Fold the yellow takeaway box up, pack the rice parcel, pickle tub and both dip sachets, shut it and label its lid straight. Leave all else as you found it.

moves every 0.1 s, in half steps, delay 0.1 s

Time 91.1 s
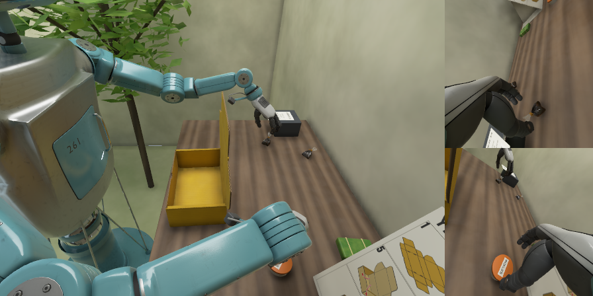C536 R535619318500600500567500574078t515500624i521593626m504593625e455571273 L545620446517597519426500567050t515486624i521421625m504420625e450584458

hold
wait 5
R498500501
hold
hold
hold
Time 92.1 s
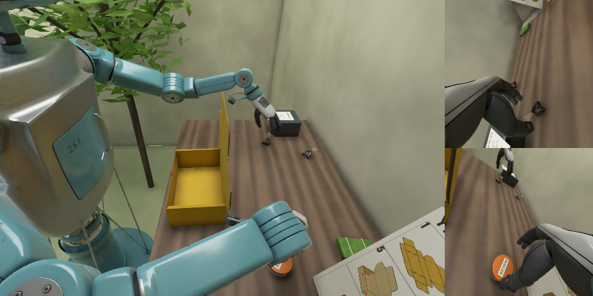C536 R535619318500600500567500574078t515500624i521593626m504593625e455571272 L545620446517597519426500567050t515486624i521421625m504420625e451584458

R498540496 L506538493500502500500
R498574494500502500500 L511574489502502499500
R498576496 L507576491502502499500
R500554500 L503554497
R498528501 L498528501
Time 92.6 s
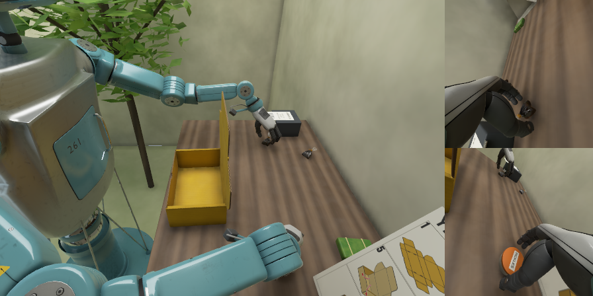C536 R535633317500600501568500573078t515500624i521593626m504593625e453577275 L546634445518597519427500568050t515486624i521421625m504420625e451586454

L500510500
hold
R500500500t500503500i500498500m500497500 Lt500497500i500503500m500502500
Rt500505500i500496500m500495500 Lt500491500i500508500m500508500
Rt500505500i500496500 Lt500488500i500512500m500511500
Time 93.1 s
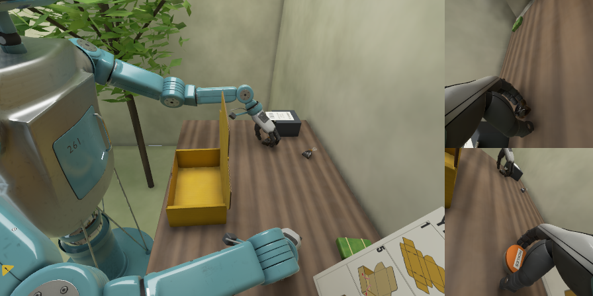C536 R535634317500600500568500573074t515502624i521592626m504591625e453578275 L546635445518597519427500568045t515483624i521424625m504423625e451586454

Rt500505500i500496500m500495500 Lt500489500i500512500m500511500
Rt500505500i500496500m500495500 Lt500490500i500512500m500511500
Rt500505500i500496500m500495500 Lt500491500i500505500m500510500
Rt500505500i500496500m500495500 Lt500492500i500506500m500505500
Rt500504500i500496500m500495500 Lt500496500m500504500
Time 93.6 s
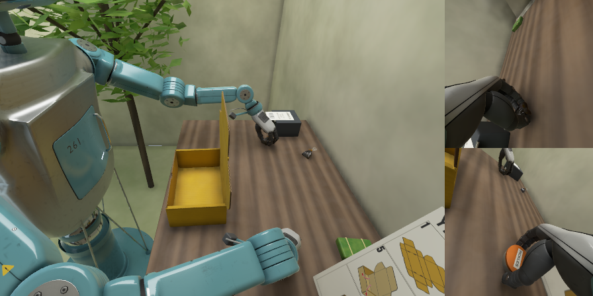C536 R535634317500600500568500573060t515509624i521586626m504584625e453578275 L546635445518597519427500568018t515470625i521436626m504438625e451586454

Rt500504500i500495500m500495500 Lt500496500
Rt500504500i500495500m500495500 Lt501496499i500504499
Rt500504500i500495500m500495500 Lt501494498i500505498m500503499
Rt500499500i500495500m500501500 Lt501494498m500503499
Ri500495500m500501500
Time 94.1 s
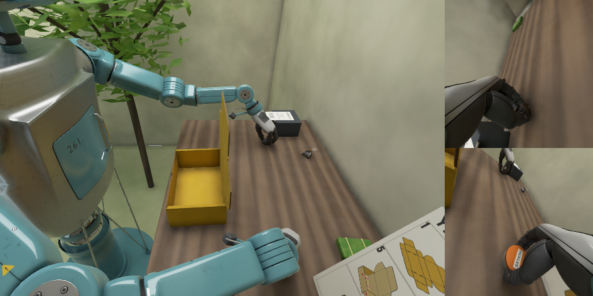C536 R535634317500600500568500573052t515512624i521579626m504579626e453578275 L546635445518597519427500568013t515468624i521440625m504440625e451586454

Rt500501500i500499500m500499500
Rt500507500i500498500m500496500
Rt501512499i500496499m500495499
R500496500 L500496500
R500480500t500511499i500494499m500495499 L500480500
